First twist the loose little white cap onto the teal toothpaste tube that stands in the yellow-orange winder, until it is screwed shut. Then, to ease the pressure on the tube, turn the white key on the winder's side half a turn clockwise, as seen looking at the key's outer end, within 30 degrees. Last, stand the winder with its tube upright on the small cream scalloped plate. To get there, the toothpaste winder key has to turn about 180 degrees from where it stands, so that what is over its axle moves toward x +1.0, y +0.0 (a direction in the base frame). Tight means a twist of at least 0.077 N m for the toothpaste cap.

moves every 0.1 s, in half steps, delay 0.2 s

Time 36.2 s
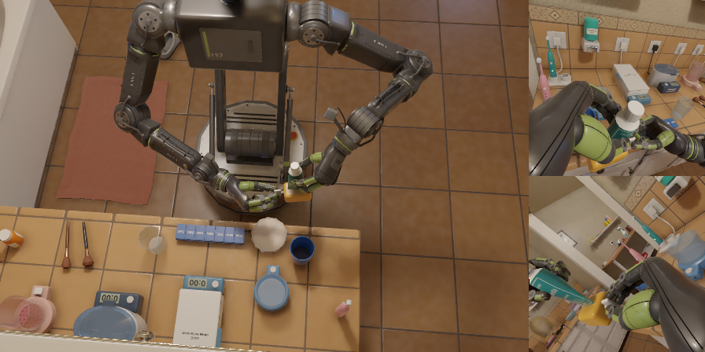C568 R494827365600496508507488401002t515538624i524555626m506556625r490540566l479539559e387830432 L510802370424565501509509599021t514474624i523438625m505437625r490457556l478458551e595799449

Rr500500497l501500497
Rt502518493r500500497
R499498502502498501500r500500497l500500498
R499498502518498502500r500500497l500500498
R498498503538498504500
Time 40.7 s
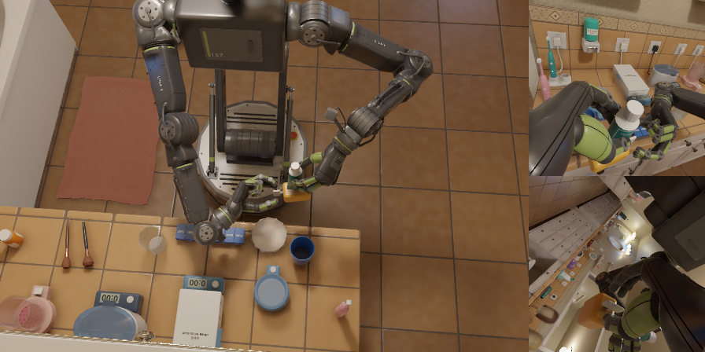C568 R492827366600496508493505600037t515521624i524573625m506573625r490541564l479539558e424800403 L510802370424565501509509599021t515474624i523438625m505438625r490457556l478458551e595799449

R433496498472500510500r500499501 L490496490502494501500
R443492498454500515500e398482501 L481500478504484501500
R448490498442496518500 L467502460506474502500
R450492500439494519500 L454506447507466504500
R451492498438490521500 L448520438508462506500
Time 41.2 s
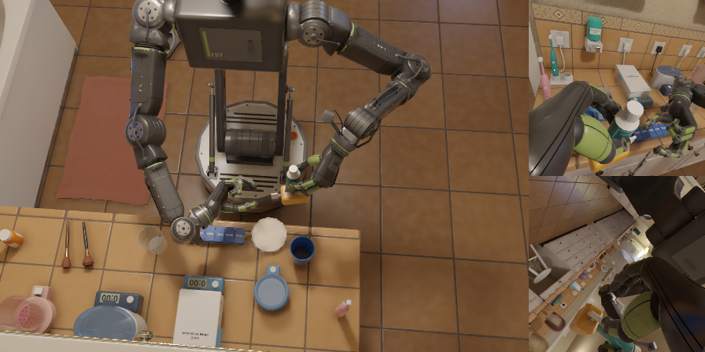C568 R476827364600506507491530595040t515519624i524574625m506574625r490540566l479539560e399798404 L507802366424565497501506600021t514474624i523438625m505438625r490457556l478458551e591803443

R452490496438488521500 L448538438508462506500
R453490497439486522500 L456562448507472504500
R454490500439482522500 L467578463503482502500
R455488498440480520500e451458512 L478576475502490501500
R455490498442478521500e458464512 L484564484502494501500
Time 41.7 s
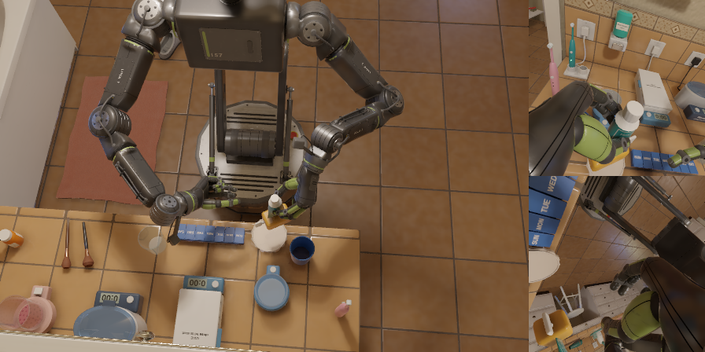C568 R463826363595530507472573562040t515519624i524574625m506574625r490540566l479539560e381789407 L494813349424562479472498596021t514474624i523438625m505437625r490457556l478458551e573819431

R456492497447476522500e462476517 L490552490500496500500
R461492497452476518500 L493542496
R471494500464480514500 L497534498500498500500
R480494501477488509500 L500526500
R490496500489494505500 L501516503
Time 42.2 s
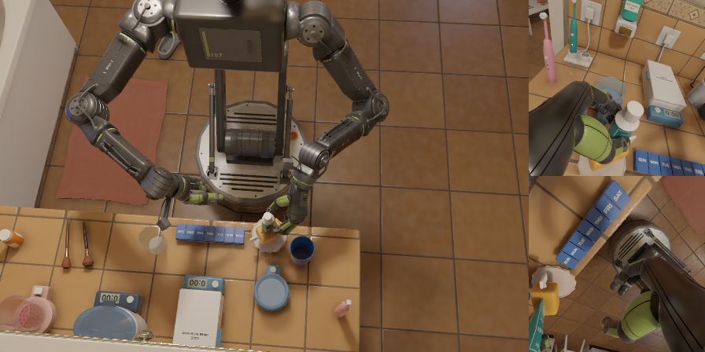C568 R452825362586550507450585512040t515519624i524574625m506574625r490540566l479539560e370782411 L491829345425562476468497595021t514474624i523438625m505437625r490457556l478458551e568826434

R496498502496498502500
hold
L499496502
hold
L499500504
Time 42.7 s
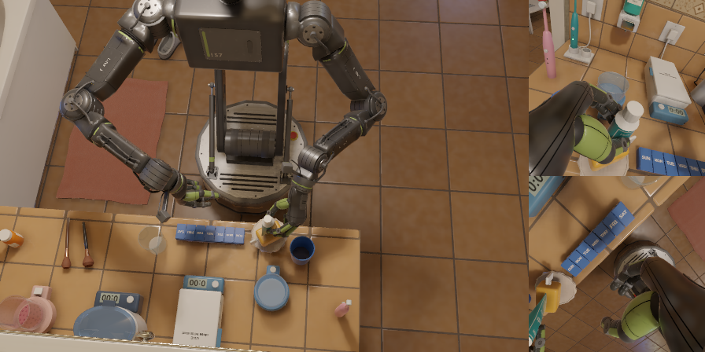C568 R450825362584553506446584504040t515519624i524574625m506574625r490540566l479539560e369781412 L491832345425562476468497595021t514474624i523438625m505437625r490457556l478458551e568827435

L499504504502500501500
L499504504
L499504504
L498506506503500499500
L498506506
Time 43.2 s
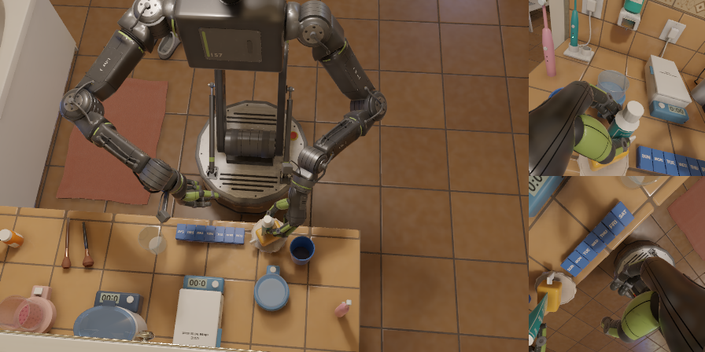C568 R450825362584553506446584504040t515519624i524574625m506574625r490540566l479539560e369781412 L491833345425561477468496595021t514474624i523438625m505437625r490457556l478458551e568827435

L499504504
L501506503
L499506502
L499496502
hold
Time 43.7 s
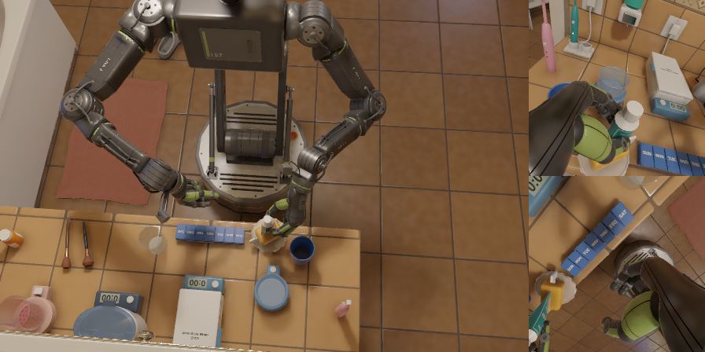C568 R450825362584553506446584504040t515519624i524574625m506574625r490540566l479539560e369781412 L491835346425562477468495594021t514474624i523438625m505438625r490457556l478458551e568828436

hold
hold
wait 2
Lt503474492i498516495m500512495
L499498502t501489497i499507498m500505498
Lt500501500i500499500m500499500
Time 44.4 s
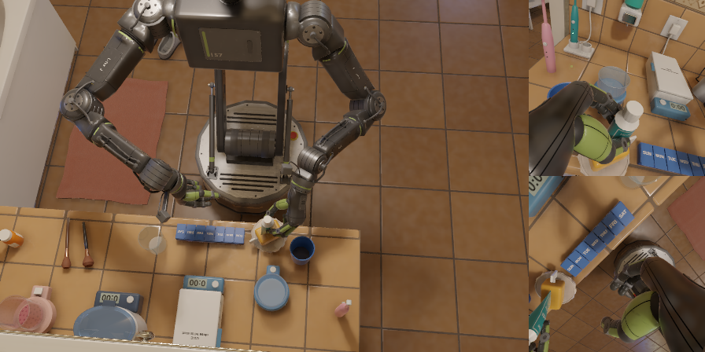C568 R450825362584553506447584504040t515519624i524574625m506574625r490540566l479539560e369781412 L491835346425562477468495594021t514474624i523438625m505438625r490457556l478458551e567827436

Lt500503500i500497500m500497500
Lt500504500i500495500m500496500
Lt501510500i500486500m500487500r500501504l500501503
Lt501508500i500489500m500489500r500501503
Lt501504500r500502507l501502506
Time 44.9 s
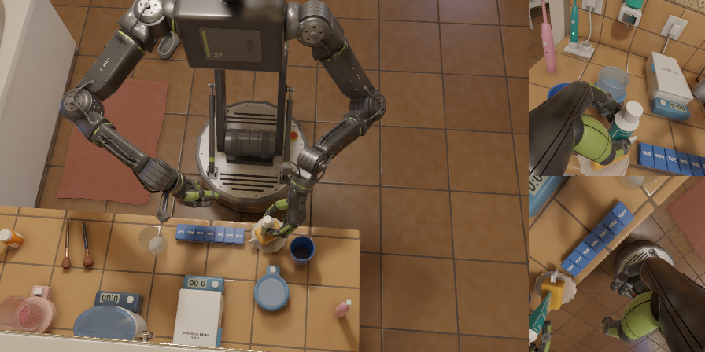C568 R450825362584553506446584504040t515519624i524574625m506574625r490540566l479539560e369781412 L491835346425562477468495594029t514478624i523433626m506433625r490457556l478458551e567828436

Lm501498500r500501504l500501503
Lt500499500l500500503
L501498503t500502500i500497500m500497500r500500502l500500502
L508490506t500507500i500492500m500492500r500500502
L519480508r500500502
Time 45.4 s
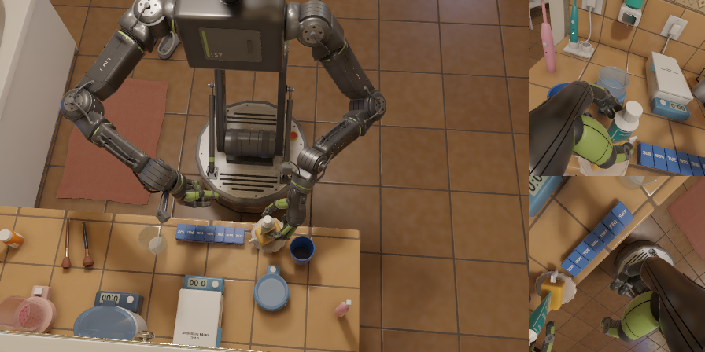C568 R450825362584553506447584504040t515519624i524574625m506574625r490540566l479539560e369781412 L491835346425562477468495594045t515484624i523424626m506423625r490459562l478460557e567828436

L531470514r500500502l501500501
L541462521
L543462536
L538464550l500501501
L532468560
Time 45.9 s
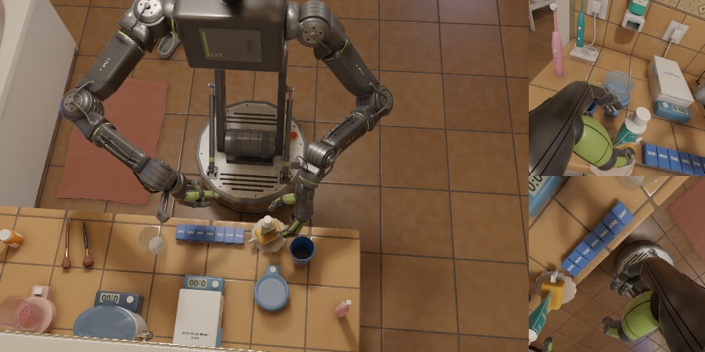C568 R450825362584553506447584504040t515519624i524574625m506574625r490540566l479539560e369781412 L498828349425562477467495594059t515490624i523416626m506416625r490459565l479460559e576822440

L528470565
L519478557
L511484541
L504490522
L502496508
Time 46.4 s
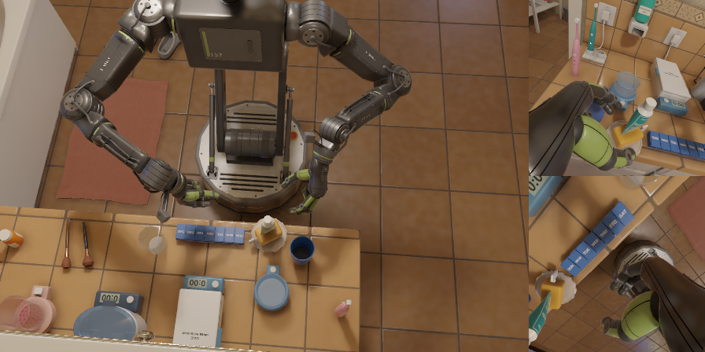C568 R450825362584553506447584504040t515519624i524574625m506574625r490540566l479539560e369781412 L506822364425562477467495594060t515491624i523416626m506416625r490459566l478461560e587815451

hold
L499498502
hold
hold
hold
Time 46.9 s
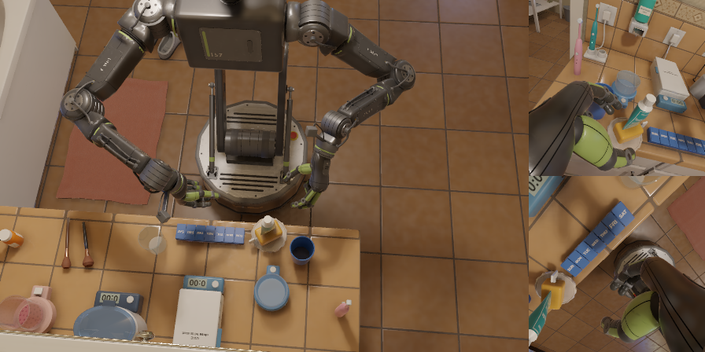C568 R450825362584553506446584504040t515519624i524574625m506574625r490540566l479539560e369781411 L507821366425562477467495594060t515491624i523416626m506416625r490459566l478461560e587814452

hold
hold
hold
hold
hold
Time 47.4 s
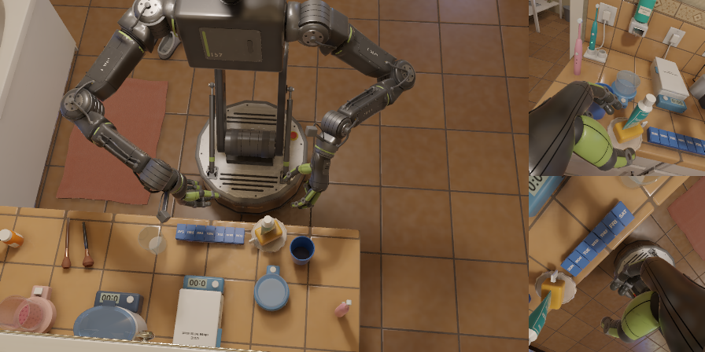C568 R450825362584553506446584504040t515519624i524574625m506574625r490540566l479539560e369781411 L507821366425562477468495594060t515491624i523416626m506416625r490459566l478461560e587814452

done
